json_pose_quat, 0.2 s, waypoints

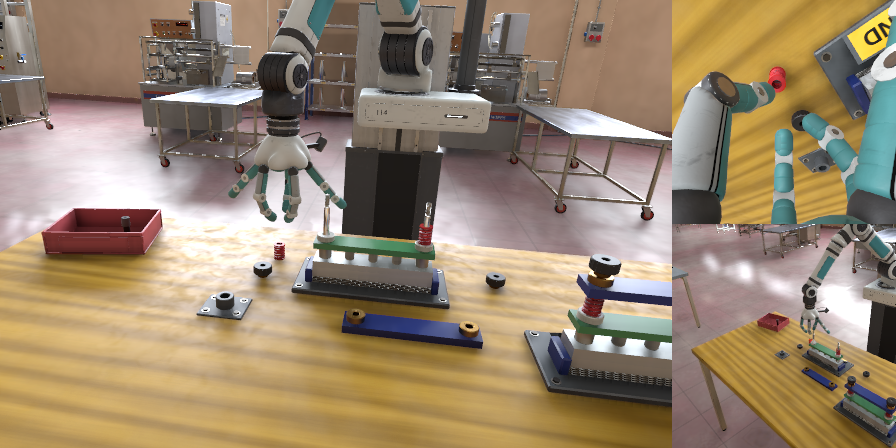R 513 -235 104, 0 0 -100, 100 -5 0, 36, tips 0 -26 147, 109 -36 133, 15 21 147, -16 21 147, -113 -37 129. Camera 1343 -81 411, -93 -6 -37, -8 100 4
{"arm": {"position": [0.513, -0.235, 0.104], "rotation": [0.002, -0.726, -0.688, 0.000], "gripper": 0.036, "thumb": [0.000, -0.026, 0.147], "index": [0.109, -0.036, 0.133], "middle": [0.015, 0.021, 0.147], "ring": [-0.016, 0.021, 0.147], "little": [-0.113, -0.037, 0.129]}}

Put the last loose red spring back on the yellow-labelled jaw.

{"arm": {"position": [0.510, -0.245, 0.075], "rotation": [-0.001, -0.726, -0.688, 0.002], "gripper": 0.037, "index": [0.112, -0.037, 0.129], "ring": [-0.016, 0.022, 0.146], "little": [-0.112, -0.037, 0.130]}}
